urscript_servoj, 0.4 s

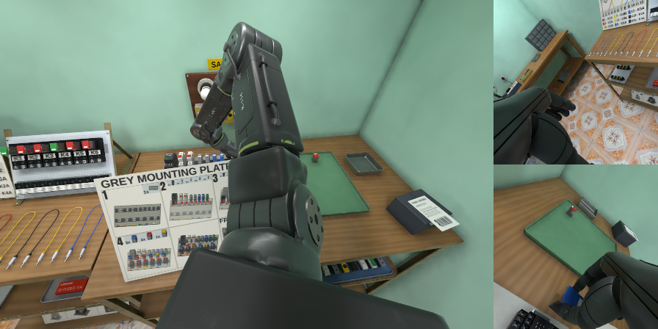R joints -31 121 -26 93 -69 69 -20, 253 -596 902, -1 -1 -100, -96 -28 1, 7, tips 14 26 104, 13 54 105, 5 38 53, -9 35 47, -18 35 43. L joints 140 61 -123 114 87 -68 52, 507 257 1160, 0 0 -100, -100 0 0, 81, tips 13 10 103, 18 -89 104, 3 -90 105, -11 -90 102, -24 -88 86. Torso joints 730. Base. Head -75 43. Camera 75 -81 1406, 19 -71 -68, -97 -26 0
servoj([-0.5485, 2.1190, -0.4527, 1.6316, -1.1995, 1.2075, -0.3493]) # right
rq_move(232) # right
set_thumb([0.014, 0.026, 0.104]) # right
set_index([0.013, 0.054, 0.105]) # right
set_middle([0.005, 0.038, 0.053]) # right
set_ring([-0.009, 0.035, 0.047]) # right
set_little([-0.018, 0.035, 0.043]) # right
servoj([2.4493, 1.0591, -2.1421, 1.9952, 1.5223, -1.1905, 0.9127]) # left
rq_move(0) # left
set_thumb([0.013, 0.010, 0.103]) # left
set_index([0.018, -0.089, 0.104]) # left
set_middle([0.003, -0.090, 0.105]) # left
set_ring([-0.011, -0.090, 0.102]) # left
set_little([-0.024, -0.088, 0.086]) # left
set_torso([0.730])
set_base([0.000, 0.000, 0.0000])
set_head([-1.3089, 0.7510])

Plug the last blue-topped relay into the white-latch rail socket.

servoj([-0.6647, 2.1183, -0.3201, 1.6271, -1.2584, 1.1909, -0.3456]) # right
rq_move(255) # right
set_thumb([0.015, 0.045, 0.097]) # right
set_index([0.017, 0.035, 0.098]) # right
set_middle([0.005, 0.037, 0.053]) # right
set_ring([-0.008, 0.035, 0.047]) # right
set_little([-0.018, 0.034, 0.043]) # right
servoj([2.4501, 1.0610, -2.1419, 1.9964, 1.5231, -1.1907, 0.9122]) # left
set_base([0.000, 0.000, -0.0001])
